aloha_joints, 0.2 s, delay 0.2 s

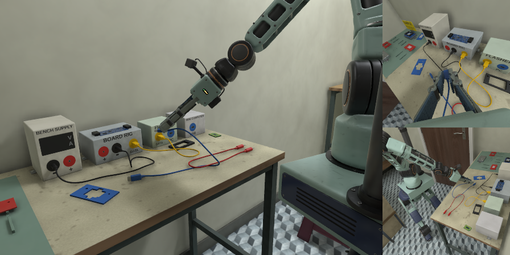R joints 46 32 74 138 -22 -6 156, 427 287 133, 37 66 -65, 88 -48 1, 15. Torso joints 261. Camera -280 525 340, 88 -39 -28, -42 -91 -4
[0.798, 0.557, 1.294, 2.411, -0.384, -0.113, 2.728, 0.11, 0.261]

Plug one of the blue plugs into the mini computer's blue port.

[0.959, 0.524, 1.291, 2.407, -0.139, -0.148, 2.560, 0.06, 0.261]
